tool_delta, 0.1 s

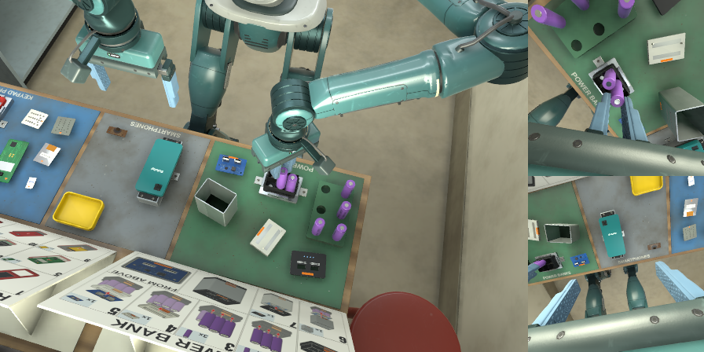R -186 563 431, 0 100 0, -97 0 26, 110. L 59 721 372, -1 100 0, -87 0 -50, 17. Base. Camera 815, 3 90 44, 100 -4 0

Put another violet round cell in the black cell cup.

L500500505500500500492 B500500500
